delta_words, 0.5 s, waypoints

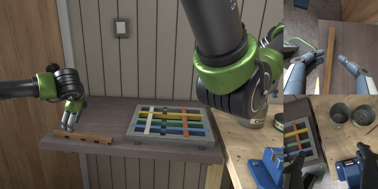R 366 251 670, 9 95 30, 95 1 -31, 126, tips 0 -75 146, 12 74 147, -12 74 147. L -263 396 696, -28 93 22, 24 -15 96, 34, tips 0 26 145, 12 -25 147, -12 -24 146. Base. Camera 464, 0 37 93, 100 1 0

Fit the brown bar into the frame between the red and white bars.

R right 0 L right 4 down 38 away 7 tipnear 11 tipleft 4 open 1t500500500i500500500m500499500 B500500500
